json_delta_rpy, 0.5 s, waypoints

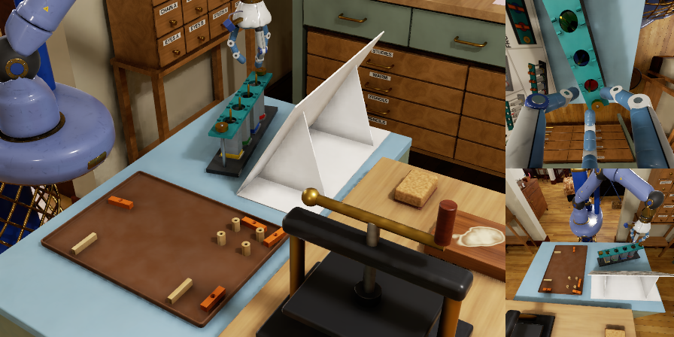R 423 418 986, 0 0 -100, -85 53 0, 37, tips 0 -27 146, 23 13 147, -23 14 147. Base. Camera 1264 -802 1660, -48 68 -56, 83 56 -3

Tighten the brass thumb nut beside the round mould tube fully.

{"arm": {"position": {"x": -13.5, "y": 50.1, "z": 0.3}, "rotation": {"roll": -0.2, "pitch": 0.4, "yaw": 33.9}, "thumb": {"thumb_x": 0.0, "thumb_y": -0.1, "thumb_z": 0.0}, "index": {"index_x": 0.3, "index_y": 0.2, "index_z": 0.1}, "middle": {"middle_x": 0.3, "middle_y": 0.1, "middle_z": 0.2}}}
